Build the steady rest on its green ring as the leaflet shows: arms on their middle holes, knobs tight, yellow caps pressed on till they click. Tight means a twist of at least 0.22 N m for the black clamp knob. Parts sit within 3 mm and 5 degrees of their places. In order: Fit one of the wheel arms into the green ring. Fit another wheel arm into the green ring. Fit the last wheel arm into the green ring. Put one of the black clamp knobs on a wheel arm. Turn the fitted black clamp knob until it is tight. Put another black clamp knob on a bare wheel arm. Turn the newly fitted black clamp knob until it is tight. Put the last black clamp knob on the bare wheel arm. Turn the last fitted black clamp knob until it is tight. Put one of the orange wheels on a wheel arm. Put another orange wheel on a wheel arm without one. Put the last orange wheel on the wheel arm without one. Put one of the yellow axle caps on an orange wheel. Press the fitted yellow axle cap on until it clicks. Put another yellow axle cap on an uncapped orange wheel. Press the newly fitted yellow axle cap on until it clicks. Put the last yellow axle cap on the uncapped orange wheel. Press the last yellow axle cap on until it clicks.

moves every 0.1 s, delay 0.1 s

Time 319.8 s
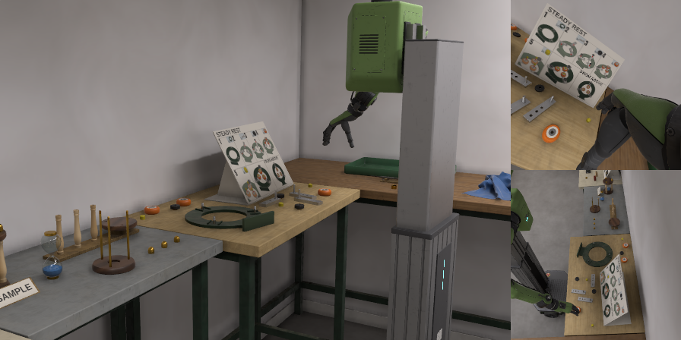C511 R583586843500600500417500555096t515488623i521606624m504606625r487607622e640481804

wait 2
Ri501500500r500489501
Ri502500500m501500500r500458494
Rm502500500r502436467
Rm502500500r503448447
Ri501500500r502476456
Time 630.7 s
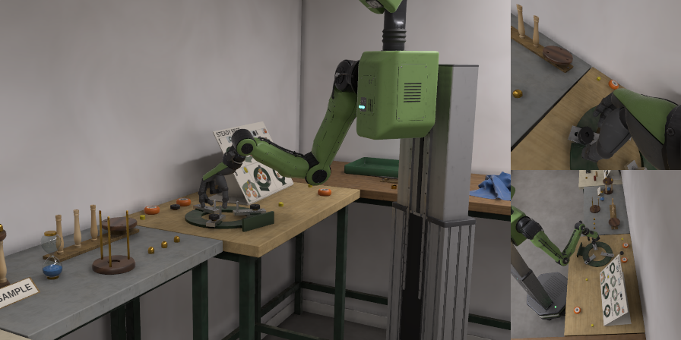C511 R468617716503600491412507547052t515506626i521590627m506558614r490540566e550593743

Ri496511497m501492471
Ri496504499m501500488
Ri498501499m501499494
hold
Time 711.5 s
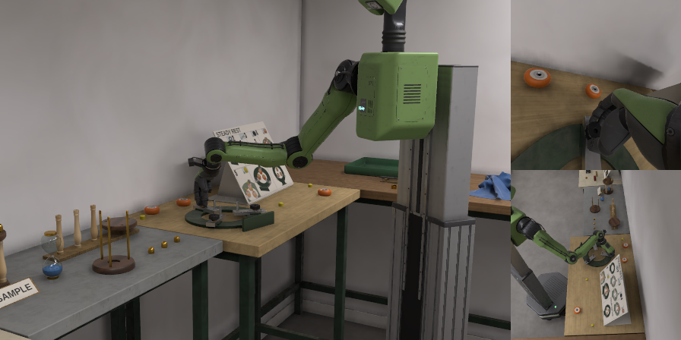C511 R454626761500600498466502594025t511525624i524564625m507566625r490543556e536581755

R501500500499506499500t510536486
R501500499499503499500
hold
Rt512536486
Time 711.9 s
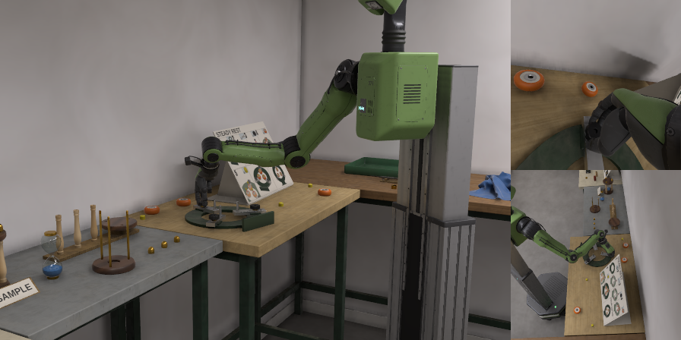C511 R454626761500600496474504597025t511525624i525564625m506566625r490544556e534581754

hold
hold
hold
hold
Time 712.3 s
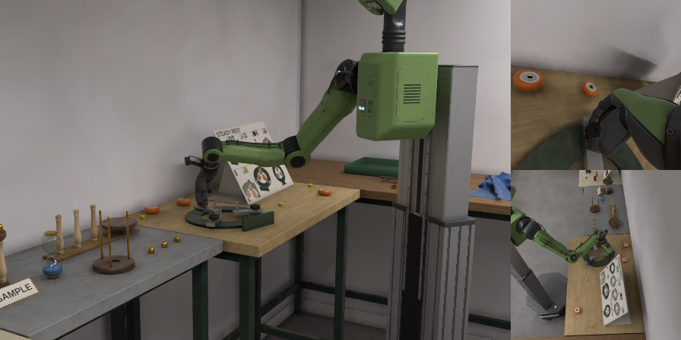C511 R454626761500600496474504597025t512524624i525564625m506566625r490544556e535581754

Rt506520495i498491497m500492497
Rt499500500i500499500m500499500
Rt500498500i500501500m500501500
R501500499t500497500i500503500m500502500
Rt501497500i500504500m500504500
Rt501494500i500508500m500508500r500499502
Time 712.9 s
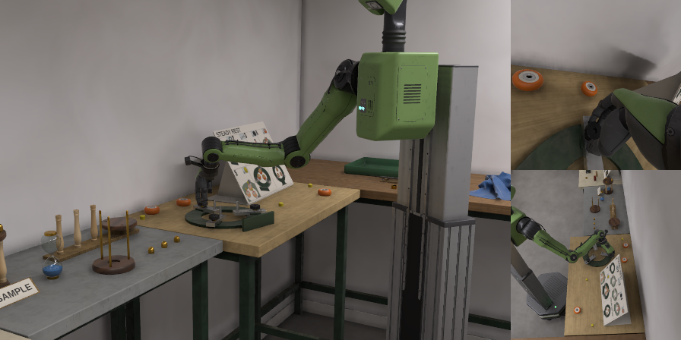C511 R455626761500600496475504597031t512521625i525567625m507568625r490544556e534581754

Rt502494500i499511500m500510500r500499505
Rt502497500i499507500m500505500r500499505
Rr500499505
Rt501501500r500499505
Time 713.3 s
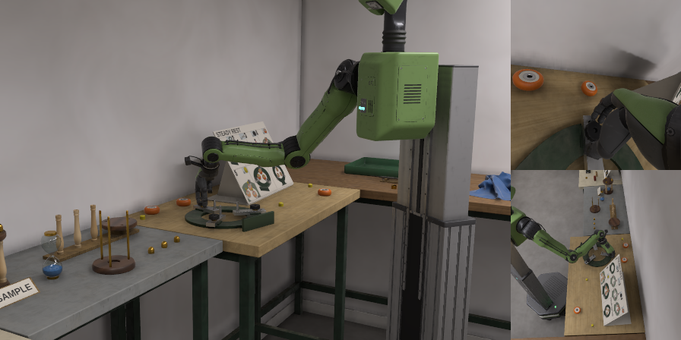C511 R455626761500600496475504597046t514516625i524577626m507577625r490542560e534581754

Rt501501500r500499504
Rr500498503
Rr500499502
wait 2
R500500501501496500500
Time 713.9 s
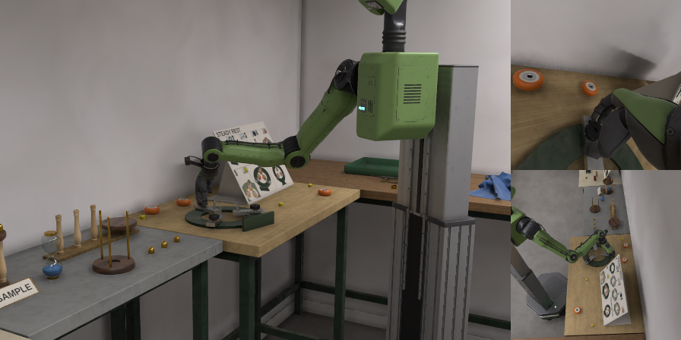C511 R455626761500600495475504597044t515517625i524577626m507576625r490540566e534581754

R500500501502491501500
R500500500503487501500
R500500500504485500500
R500500499504484500500
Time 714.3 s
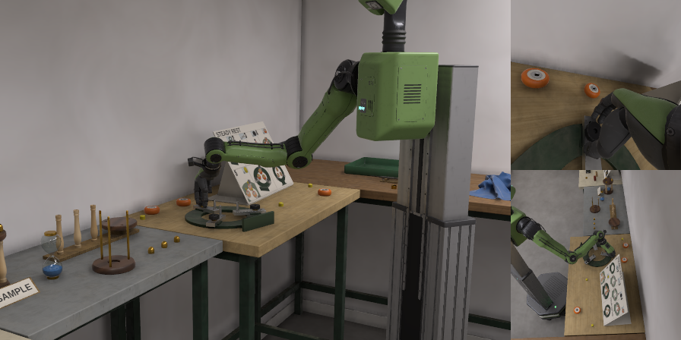C511 R455627761500600498464502593044t515517625i524577626m507576625r490540566e537581756

R500500498504484500500
R500499498504486500500
R500499498503490500500
R500500499501495500500
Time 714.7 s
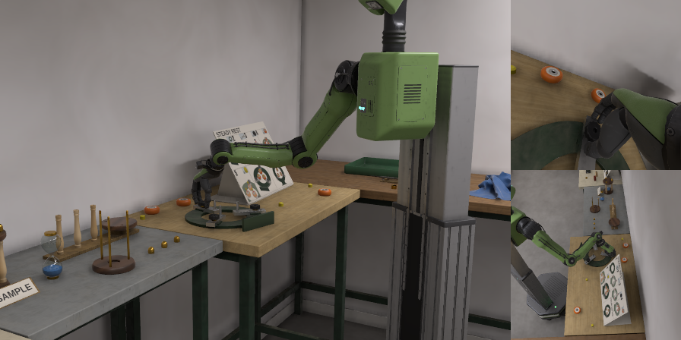C511 R455626761500600504443496582044t515517625i524577626m507576625r490540566e541582759

R500500499500498500500
hold
R500500500
Rt500505500i500495500m500496500
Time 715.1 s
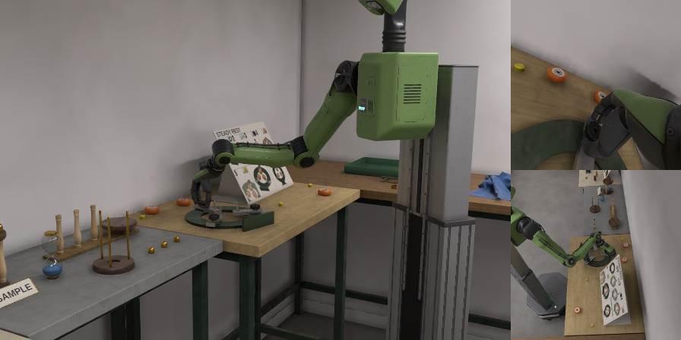C511 R455626761499600506439495579044t515517625i524577626m507576625r490540566e542582760

Ri500494500
Rt500505500m500496500
Rt500505500i500494500m500496501
Rt500505500i500494500m500496501
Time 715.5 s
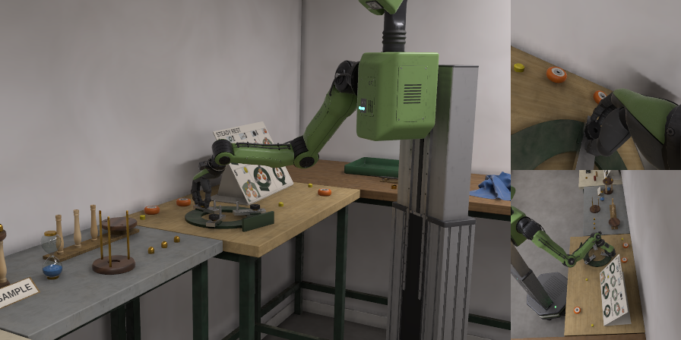C511 R455626761499600506439495579035t515522625i524571626m507572625r490540566e542582760

Rt500505500i500494500m500495500
Rt500500499m500494500
Rt500502499i499498499m500499499
Rt501515496i498492497m500494497r500500499
Rt503529491i498487496m499489495r500500497
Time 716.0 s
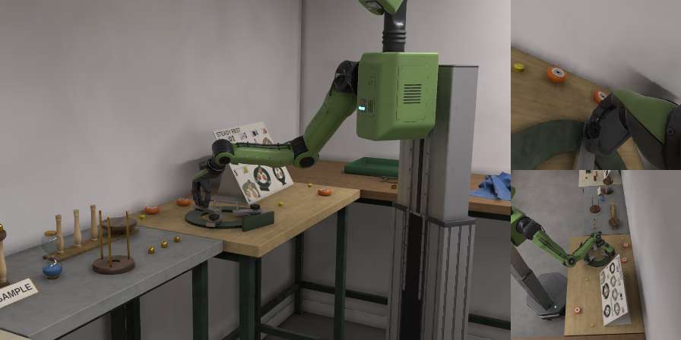C511 R454626761499600506439495579030t515522624i524567626m507567626r490540566e542582760

Rt504538486i498482494m499484493
Rr500500497
Ri497482494r500500497
Rt504535486
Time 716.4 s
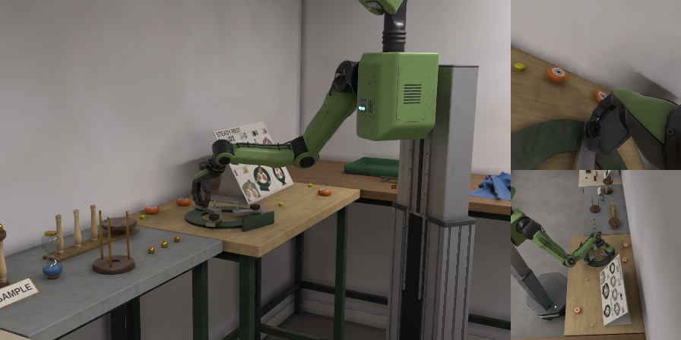C511 R455626761499600506439495579025t514526624i525566625m506567625r490540563e542582760

Rr500500497
hold
R500499501499504500500r500501497
R500499501498508500500
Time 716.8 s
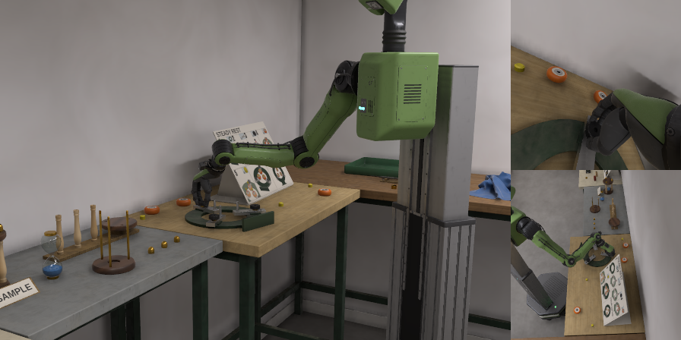C511 R455626761500600505440495580025t514526624i525566625m506567625r490541559e542582760

R500499501497511500500
R500499501497512500500t506535486r500501498
R500499501497513500500
R501499501497513500500
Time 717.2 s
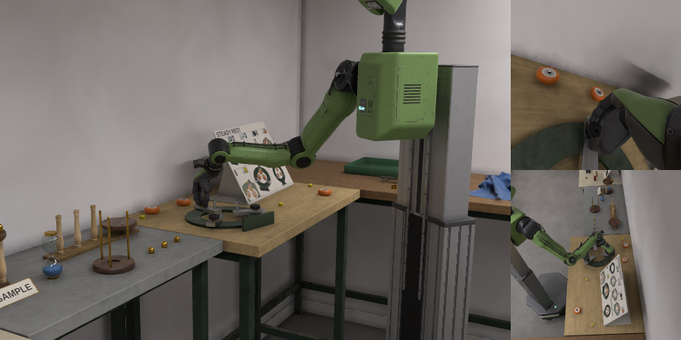C511 R454626761500600501454499589025t511526624i525565625m506567625r490542557e539582758

R501499501497513500500t511535486m499484494r500501499
R501499501497513500500
R502499501498512499500
R502500501498509499500t513536485m499483493
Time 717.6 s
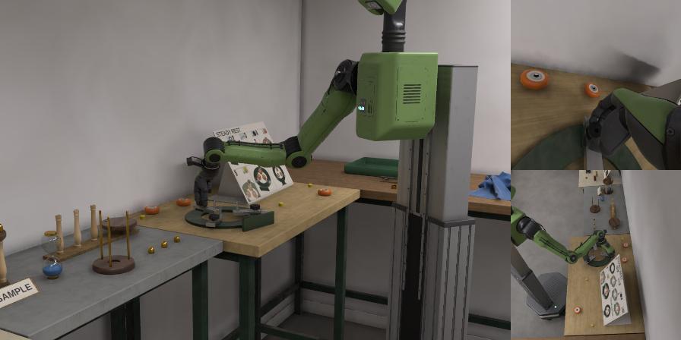C511 R454626761499600497468503595025t510526624i525564625m507567625r490543556e536581755

R502500501499505499500
hold
hold
R501500500
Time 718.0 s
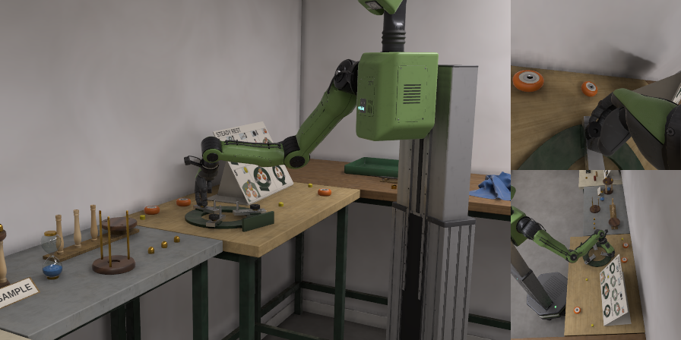C511 R454626761499600496476504597025t511525624i525564625m507567625r490543555e534581754

Rt513536485i496484494
hold
hold
R501499500500500500500t514536485
hold
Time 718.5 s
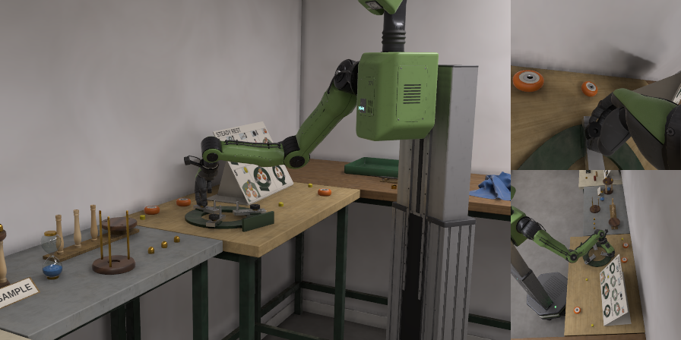C511 R454626761500600495476504597025t512525624i525564625m507567625r490543555e534581754

hold
hold
Rt507523493i497490497m499490497
Rt497503500i500498500m500498500
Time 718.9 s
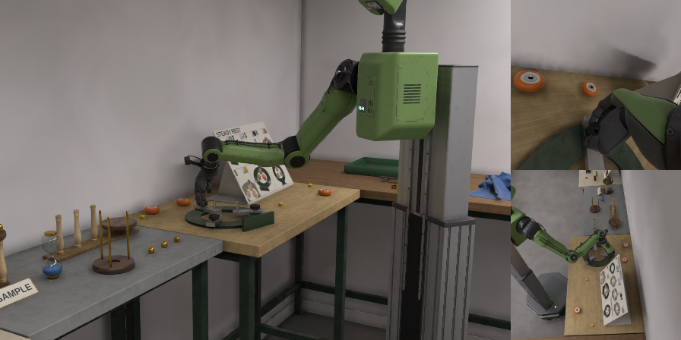C511 R454626761499600495475504597024t519526624i525564625m507567625r490543555e534581754

Rt495498500i500501500m500501500
Rt496497500i501503500m500502500
Rt497497499i500504499m500503499
R501501500t498494500i500507500m500506500r500499502
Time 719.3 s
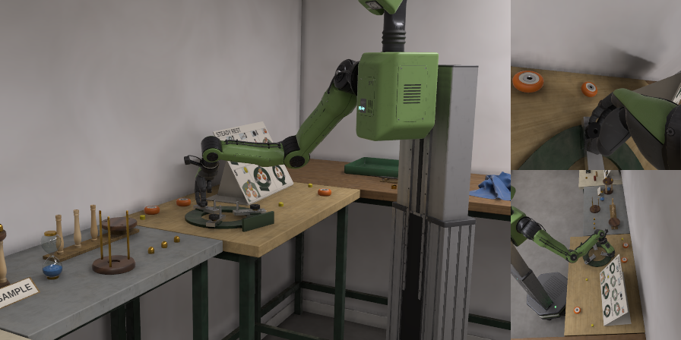C511 R454626761499600495476504597030t515522625i525566625m507569625r490543555e534581754

Rt500492499i499509500m500508500r500499505
Rt501495500m500505501r500498508
Rt501499500m500502500r500498507
Rr500499505
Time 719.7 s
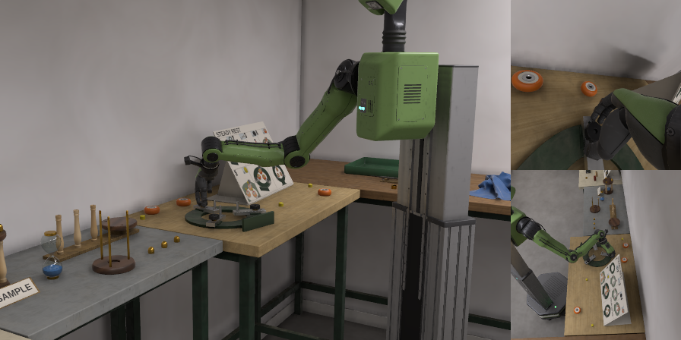C511 R454626761500600495476504597045t514515624i524575625m507576625r490541562e534581754

Rr500499503
Rr500500502
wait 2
R501500500501497500500
R501500500502493500500
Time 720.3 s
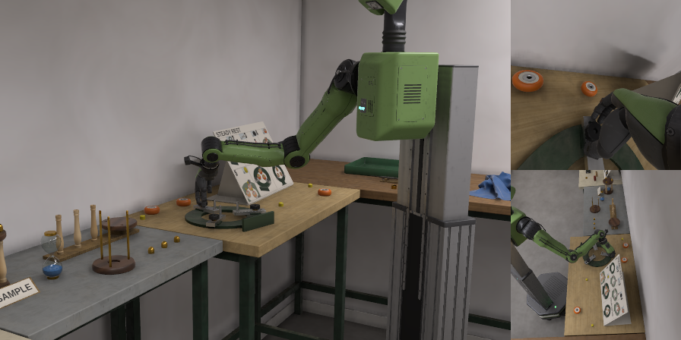C511 R454626761500600495476504597044t515517624i524576625m507576625r490540566e534581754

R501500500503488500500
R500500500503485500500
R500500499504484500500
R500499498504485501500
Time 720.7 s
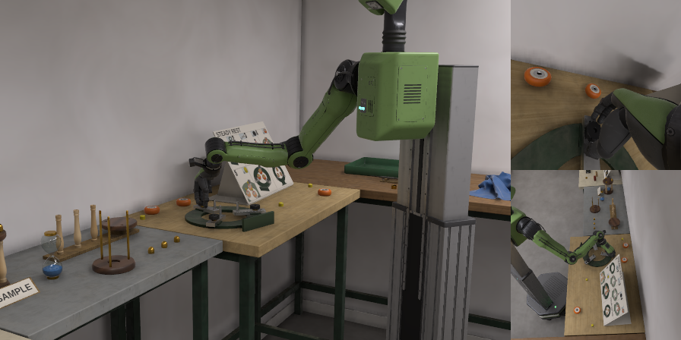C511 R455626761500600499460501592044t515517624i524576625m507576625r490540566e537582756

R500500498503487500500
R500500498503490500500
hold
hold
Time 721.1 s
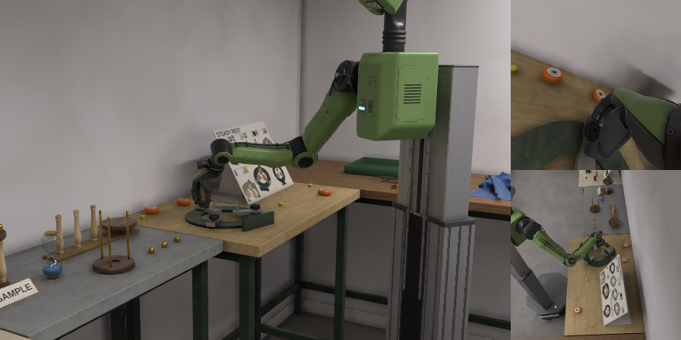C511 R455626761500600504443496582044t515517624i524576625m507576625r490540566e541582759

R500500500500500500500
hold
Rt500505500i499496500m500496500
Rm500495500
Rt500505500i500496500
Rt500505500i500496500m500495500
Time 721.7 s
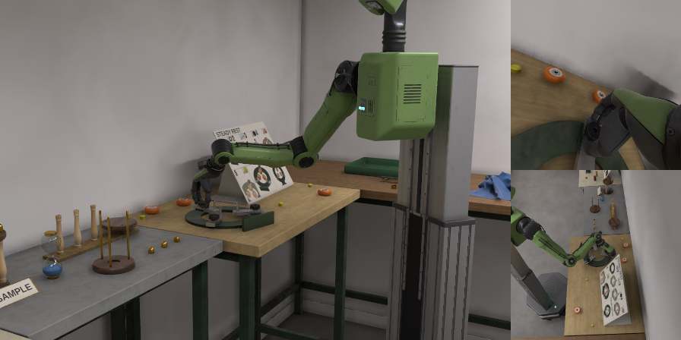C511 R455626761499600505442496581038t515520624i524573625m507573625r490540566e541582759

Rt500504500i500496500m500495500
Rt500505500i500496500m500495500
Rt500499500i500496500m500495500
Ri500496500m499500500
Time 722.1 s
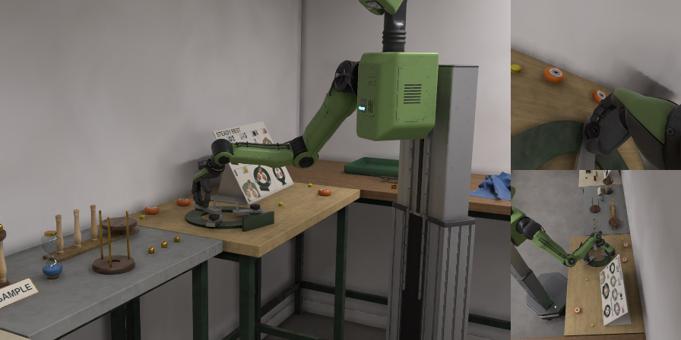C511 R455626761499600505442496581030t515523625i524568625m507568626r490540566e541582759

Rt501508498i500498499m499496498
Rt502523494i499493498m499491496r500500498
Rt503534488i498488496m500486494r500500497
Rt503532489i498487496
Ri498486496m500485494r500500497
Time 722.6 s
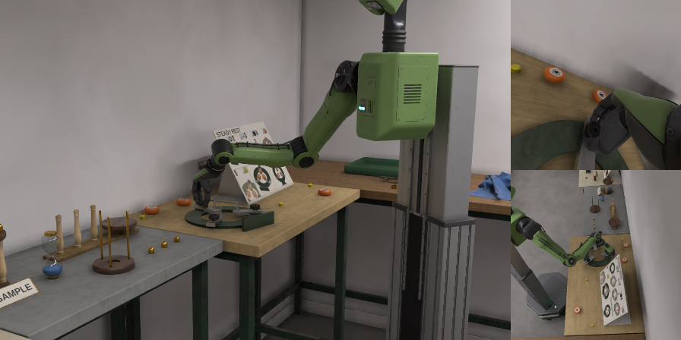C511 R455626761499600505442496581026t515526624i524567625m506567625r490540564e541582759

Rt503531489r500500497
Rt503532488m499484494
Ri498486496r500500497
R500500500t503533487
Rt503534486i498485495r500501497
R500500500499504500500m500484493
